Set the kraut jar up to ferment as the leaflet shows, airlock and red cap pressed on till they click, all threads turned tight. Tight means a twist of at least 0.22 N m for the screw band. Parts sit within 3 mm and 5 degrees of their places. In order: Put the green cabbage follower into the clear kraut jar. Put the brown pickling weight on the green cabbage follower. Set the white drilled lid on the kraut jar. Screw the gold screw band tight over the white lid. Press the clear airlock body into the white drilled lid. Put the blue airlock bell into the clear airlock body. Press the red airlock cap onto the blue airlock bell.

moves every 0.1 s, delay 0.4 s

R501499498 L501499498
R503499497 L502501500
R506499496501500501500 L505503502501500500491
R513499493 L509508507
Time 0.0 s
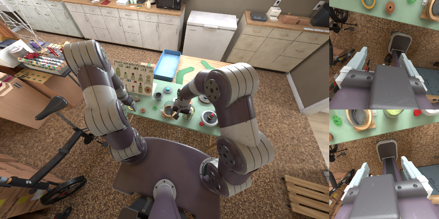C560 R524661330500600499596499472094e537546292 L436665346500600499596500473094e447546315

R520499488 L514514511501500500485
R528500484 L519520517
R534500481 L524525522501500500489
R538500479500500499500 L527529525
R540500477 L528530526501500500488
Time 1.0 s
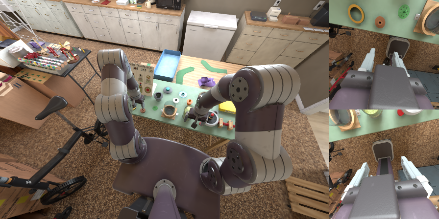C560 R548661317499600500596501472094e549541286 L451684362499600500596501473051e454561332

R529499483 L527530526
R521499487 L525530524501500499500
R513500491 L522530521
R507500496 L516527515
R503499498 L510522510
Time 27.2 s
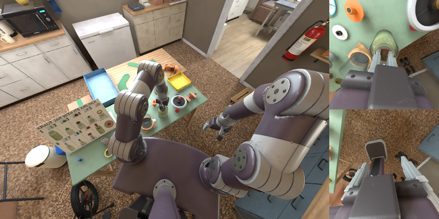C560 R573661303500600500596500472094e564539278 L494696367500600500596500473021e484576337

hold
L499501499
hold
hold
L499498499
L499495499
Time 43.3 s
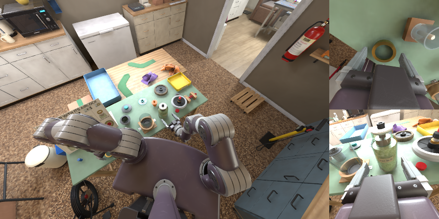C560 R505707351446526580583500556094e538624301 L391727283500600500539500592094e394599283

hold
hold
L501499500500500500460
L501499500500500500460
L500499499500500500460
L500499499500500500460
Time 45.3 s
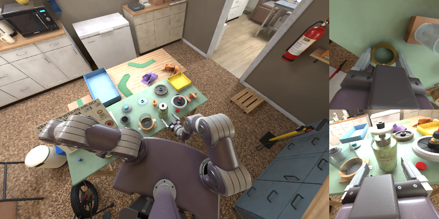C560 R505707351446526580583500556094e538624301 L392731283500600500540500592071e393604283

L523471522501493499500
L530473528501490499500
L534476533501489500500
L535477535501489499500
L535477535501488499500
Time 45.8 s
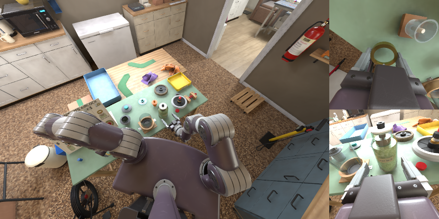C560 R506707351446526580583500556094e538624301 L395722287499600499536501593071e396594287

L536477534501488499500
L537477533501489499500
L538477532501489499500
L538477531501488499500
L539477530501488498500
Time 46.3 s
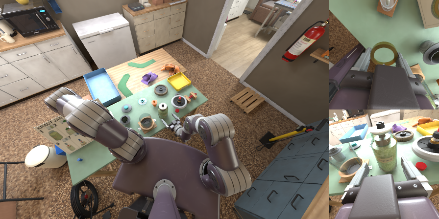C560 R505707351446526580583500556094e538624300 L412708304499600499515501599071e410581307

L540478529501489498500
L541479528501489499500
L542480528501488499500
L543482528500487499500
L543483531500488499500
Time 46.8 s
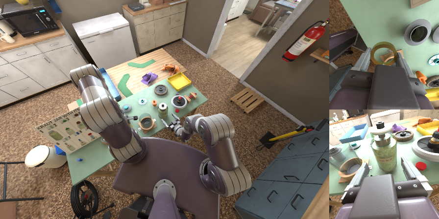C560 R505707351446526580583500556094e538624300 L432695322499600499493501600071e434568321

L543483532500488499500
L543483532500487500500
L544483531500488500500
L545485529501488499500
L544485528501488499500
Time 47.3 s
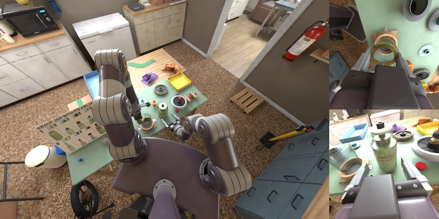C560 R505707351446526580583500556094e537624300 L455686338500600500470500595071e456559330

L542486528500488499500
L539491526500489499500
L534496523500490499500
L525504517501493499500
L516510510501496499500
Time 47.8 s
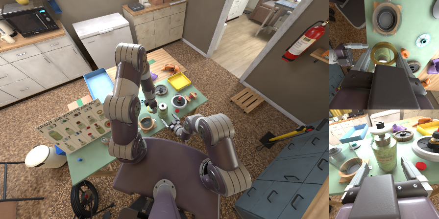C560 R505707351446526580583500556094e537624300 L477678355499600500448500586071e473555330

L509510505500497499500
L504506502
L502502500
hold
hold
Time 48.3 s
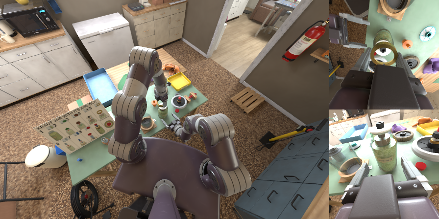C560 R505707351446526580583500556094e537624300 L493678366500600500436500576071e482560332

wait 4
L500499498
hold
L500499498
hold
hold
hold
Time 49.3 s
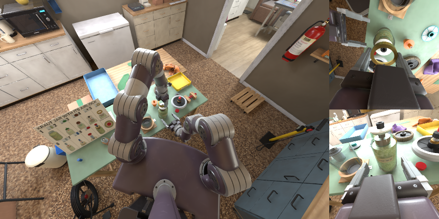C560 R505707351446526580583500556094e537624300 L494680367500600500435501576071e483562333

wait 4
R500499498
hold
hold
hold
R499500503
R496501508
R493503515
R489505521
R487505522
R487504521
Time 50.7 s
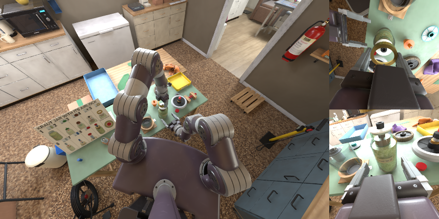C560 R504708352446526580583500556094e537624300 L494680367500600500435501576071e483562333

R488503518500500500500
R490502514
R494501508
R497500504
R499500501
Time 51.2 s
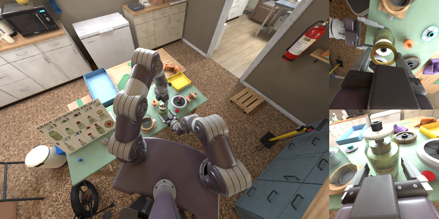C560 R498711364446525580583500556094e534628302 L494680367500600500435501576071e483562333

hold
R500499499
R500499499500500500460
R500499499500500500460
R500499499500500500460
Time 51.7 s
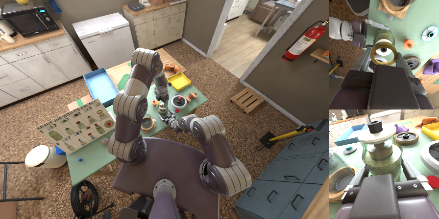C560 R495712368446526580583500556094e533630303 L494680367500600499435501576071e483562333

R500499498500500500490
R500499499500500500490
R500499499500500500490
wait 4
L501501499
L501504499
L501509499
L501512500
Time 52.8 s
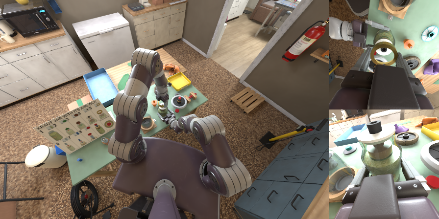C560 R495712368446526580583500556090e532630303 L494680367500600499435501576071e483562333

L501515500501500500500
L501516499
L501515498
L500512499
L500507499
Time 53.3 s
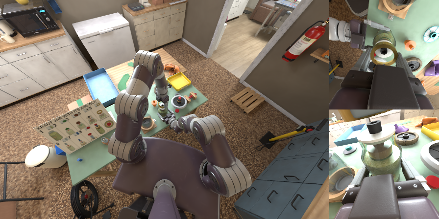C560 R495712368446526580583500556090e532630303 L494685367500600499435501576071e484565335

L500503499
hold
hold
L501502499501508500500
L501503499501518500500
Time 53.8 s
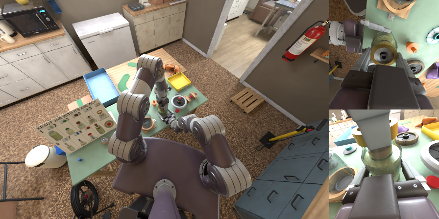C560 R495712368446526580583500556090e532630303 L494691367500600499435500576071e485571338

L501503499501533500500
L500503499501546500500
L500503500501550500500
L500503500501551500500
L500503500501552500500
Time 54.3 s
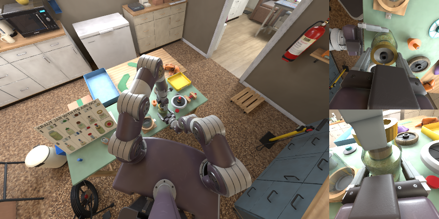C560 R495712368446526580583500556090e533631303 L494692367500600500459501591071e485571338

L500503500501552500500
L500503501501552500500
L500502501501552500500
L501502501501552500500
L501502501501552500500
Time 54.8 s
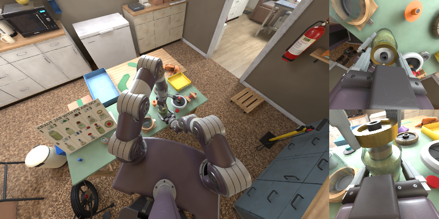C560 R495712368446526580583500556090e532631304 L494692367500600499544501590071e485572338

L501502501501552499500
L501502501501552499500
L502501501501552499500
L502501501501552499500
L502501501501552499500
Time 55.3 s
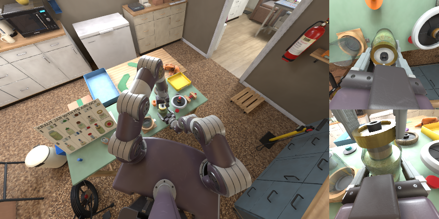C560 R495712369446526580583500555090e533631304 L494692367499600499599501512071e485572338

L502501501501552499500
L502501501501552499500
L502500501501552499500
L503500500501552500500
L503500500501552500500
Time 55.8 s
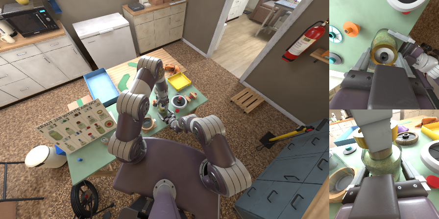C560 R495712368446526580583500555090e533630303 L494692367499600500564500423071e485572338

L502500500500552500500
L502500500500551500500
L502500499501551500500
L502499499501552500500
L502499499501552500500
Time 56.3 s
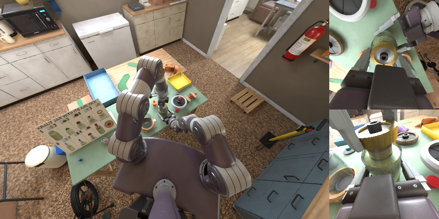C560 R495712368446526580583501555090e533630303 L494692367500600499460499408071e485572338

L502499499501550500500
L502499499500538500500
L502499499500524500513
L501499499501512500500
hold
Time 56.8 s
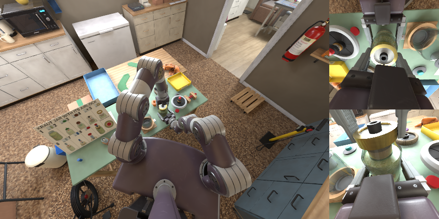C560 R495712368447526580583500555090e533630303 L494693367500600500404500473071e485572337

hold
L500499499500499500500
L500499498500492500500
L500499498500483500500
L500499498500469499500
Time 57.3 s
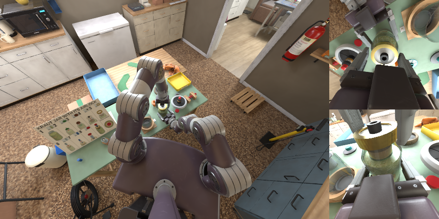C560 R495712368446526580583500555090e532630303 L494693367500600500400500504084e485572337

L500499498500457499500
L500499499500453500500
L500499499499452500500
L500499499499452500500
L500499499500452500500
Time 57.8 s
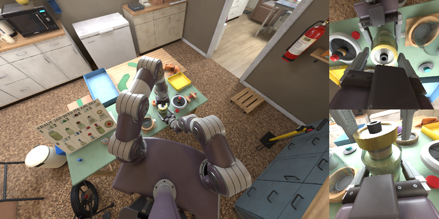C560 R495712368446526580583500556090e532630303 L494693367500600500405500467084e484572337

L501499499500452500500
L501499499500452500500
L500499499500452500500
L500499498500452500500
L500499498500452500500
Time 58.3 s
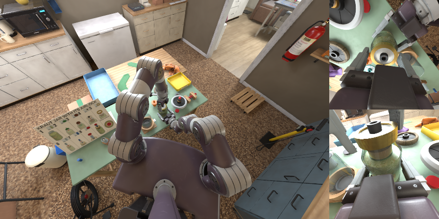C560 R495712368446526580583500556090e532630303 L494693367500600500470500405084e484572337

L500499499500452500500
L501499499500452499500
L501500499500454499500
L500500499499464500500
L500499498499477500500
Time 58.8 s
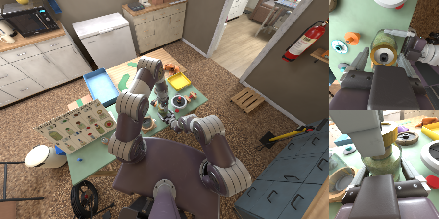C560 R495712368446526580583500556090e532630303 L494693367500600500559500419084e485572337

L500499498500489500500
hold
L500499499
L500499499500500500460
L500499499500500500460
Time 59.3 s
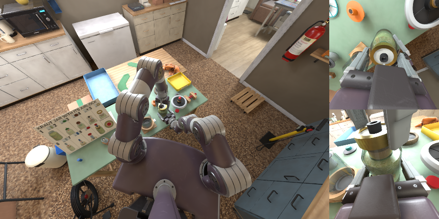C560 R495712368446526580583500556090e532630303 L494693367500600500596500473084e484573337

L501499499500501500460
L501499499500501500490
L500499499501500500490
L500499499500500500490
L500499499500500500500
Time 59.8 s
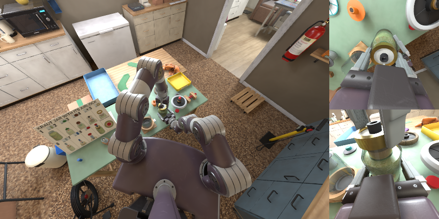C560 R495712368446526580583500556090e532630303 L494693367500600500596500473071e484573337

hold
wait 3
L501500499500508500500
L501501499500518500500
L500501499500531500500
L500501499500543500500
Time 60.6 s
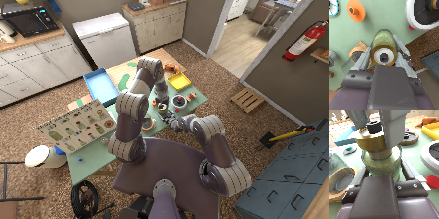C560 R495712368446526580583500556090e532630303 L494693367500600500596500473071e484573337

L500501499501548500500
L500501499501549500500
L500501499501549500500
L500500499501549501500
L500500499501549501500
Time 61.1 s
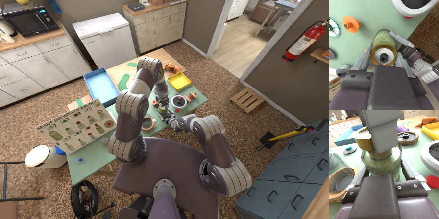C560 R495712368446526580583500556090e532630303 L494693367500600500568500427071e484573337

L500500499501548500500
L500500499501548500500
L500500499501548500500
L500499499501548500500
L500499499501548500500
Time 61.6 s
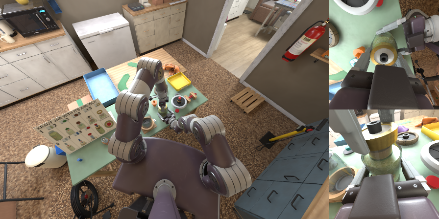C560 R495712368446526580583500556090e532630303 L494693367500600499490499401071e484573337

L500499499501548500500
L501499499501546500500
L501499499501535499500
R500499498 L500499499501525500500
L500499499501514500500
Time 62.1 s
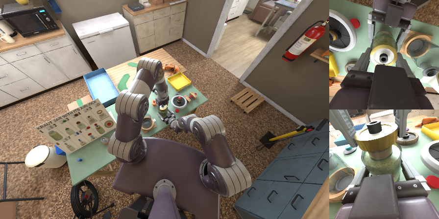C560 R495712368446526580583500556090e532630303 L494693367500600499414499449071e484573337

hold
hold
L500499499500503500517
hold
hold
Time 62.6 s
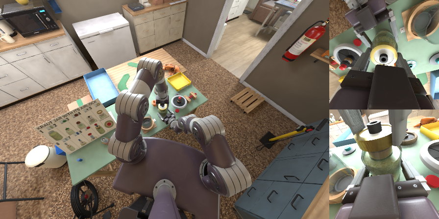C560 R495712368448526581584500554090e532630303 L494693367500600500400500502071e485573337

hold
hold
hold
L501496498
L501493498
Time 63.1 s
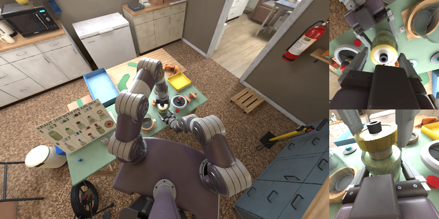C560 R495712368446526580583500555090e532630303 L494693367500600500400500504088e485573337

L500487499
L499480498500499500500
L495474495500497500500
L489472493499495500496
L478481487499491500500
L468491482500486500496
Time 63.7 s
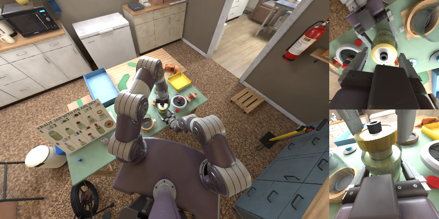C560 R495712368446526580583500556090e532630303 L494689367500600500400500504088e484569335

L462498479500483500500
L459502477499482500496
L458505477499482501500
L457508476500481501497
L457509475500481501500
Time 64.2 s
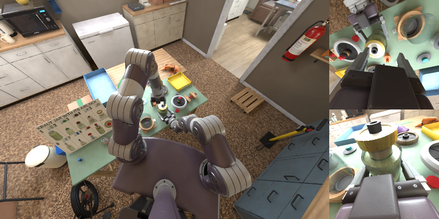C560 R495712368446526580583500556090e533631303 L482680361500600501401501486081e474559330

L457509475500481501497
L457509476500481501500
L456509476500481501497
L456509475500482501500
L457509475500482501496
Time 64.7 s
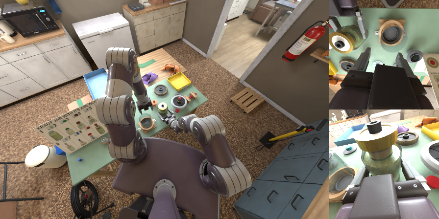C560 R495712368446526580583500556090e533630303 L462683349501600500410501456074e462558329

L457508476500481500500
L456508476500481500497
L456508477500481500500
L456508477500481500500
L456507477500481500500
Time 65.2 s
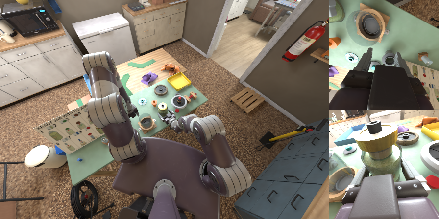C560 R495712368446526580583500556090e533630303 L438689336500600500431500427064e442562327

L456507477500481501500
L455507478500482501500
L455507477500482500500
L455507477500481501500
L457508477500481501500
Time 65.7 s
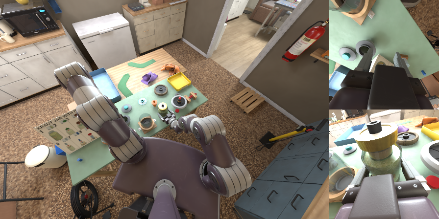C560 R496712368446526580583500556090e533630303 L415694323501600500462500407061e420567318

L461508477500483501500
L465509479500485501500
L474512485500489501500
L483514490500493501500
L491512494500496501500
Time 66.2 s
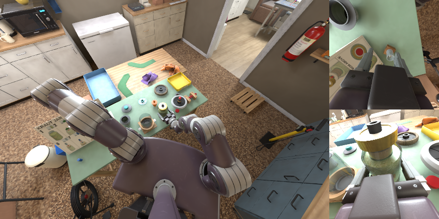C560 R496712368446526580583500556090e533630303 L391699311501600500497500400061e404573304

L496507496500498501500
Le486502503
L500500499
hold
hold
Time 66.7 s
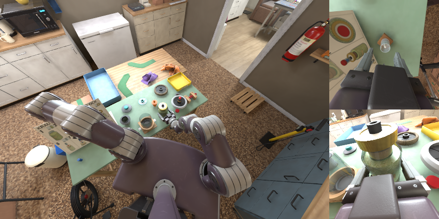C560 R496712368446526580583500556090e534630303 L379706305500600500515500401061e397581298

hold
L502502499
L504507498
L505515498
L505520499
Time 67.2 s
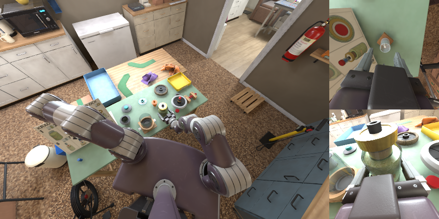C560 R496712368446526580583500556090e533630303 L378707304500600500516500401061e397582298

L504521499
L502519499
L501513499
L500507499
hold
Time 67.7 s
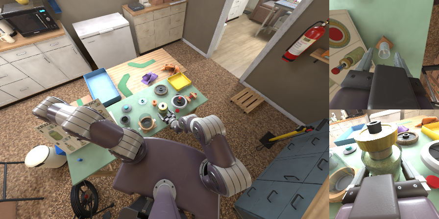C560 R496712368446526580583500556090e534630303 L380716304500600500516500401061e395590299

hold
L501499499500500500460
L501499499500500500460
L500499499500500500460
L501499499500500500490
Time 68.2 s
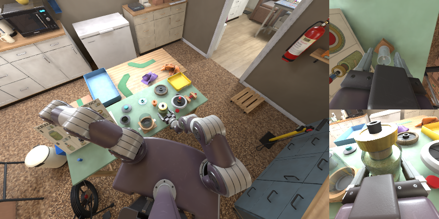C560 R496712368446526580583500556090e533630303 L380720304500600500516500401061e394594299

L501499499500500500490
L501499499500500500490
hold
hold
hold
